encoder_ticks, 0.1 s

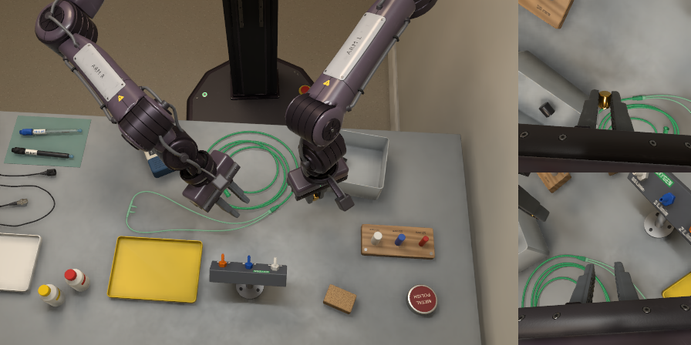R joints 73 29 -72 73 -65 -2 -104, 628 -37 910, 22 50 -84, 79 -59 -14, 26. L joints 101 13 -117 61 -73 21 -19, 607 123 898, 0 1 -100, 39 -92 -1, 15. Torso joints 701. Camera 1042 14 1950, -42 0 -91, 3 100 -2
2884,2373,1233,2874,1308,2022,867,26,3197,2195,711,2738,1215,2287,1832,15,701

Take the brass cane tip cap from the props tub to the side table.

2884,2373,1233,2874,1308,2023,867,26,3175,2147,722,2659,1197,2294,1906,0,701
